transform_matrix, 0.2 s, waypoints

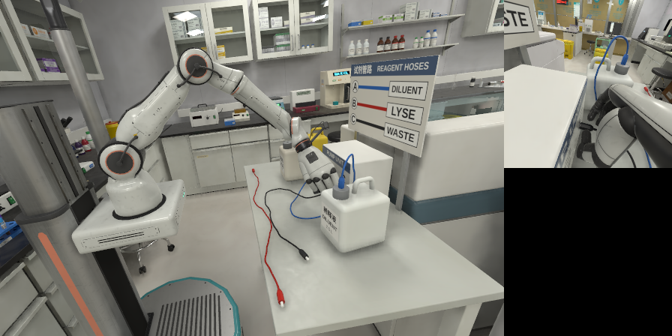R 761 -52 67, 45 -8 -89, -18 -98 0, 12, tips 24 43 154, 24 90 157, 9 62 105, -14 57 93, -30 56 85. Base. Camera 370 -725 495, 11 92 -38, 98 -17 -11
matrix: 0.875 -0.176 0.451 0.761 -0.156 -0.984 -0.082 -0.052 0.458 0.001 -0.889 0.067; gripper: 0.012; thumb: 0.024 0.043 0.154; index: 0.024 0.090 0.157; middle: 0.009 0.062 0.105; ring: -0.014 0.057 0.093; little: -0.030 0.056 0.085
base: 0.000 0.000 0.000

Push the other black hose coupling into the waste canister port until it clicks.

matrix: 0.898 -0.096 0.430 0.752 -0.067 -0.994 -0.083 -0.051 0.435 0.045 -0.899 0.096; gripper: 0.013; thumb: 0.024 0.042 0.154; index: 0.024 0.091 0.157; little: -0.030 0.055 0.085
base: 0.000 0.000 0.001
